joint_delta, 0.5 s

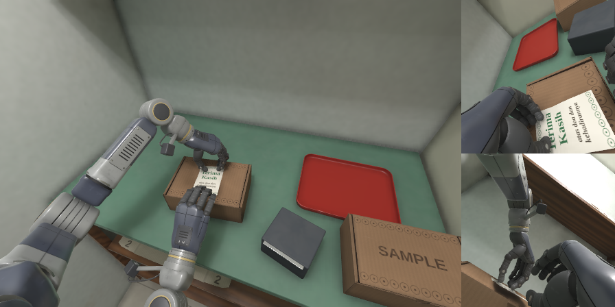R joints -61 22 -14 73 -98 -66 92, 435 208 946, 91 14 -39, 39 6 92, 23, tips 15 28 124, 22 65 125, 4 66 125, -12 66 122, -27 68 109. L joints 46 63 -57 70 79 -84 -48, 567 240 916, 0 0 -100, -48 88 0, 27, tips 16 -27 123, 21 -68 124, 4 -69 124, -12 -73 122, -27 -75 109. Torso joints 547. Base. Camera 180 -17 1411, 65 31 -69, 38 -92 -6

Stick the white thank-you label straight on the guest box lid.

R501503501496501502501501t500500500i500500500m500499500r500500500l500500500 L499495494493494503493507t499504501i500497501m500498502r500500500l500499500 B500500500
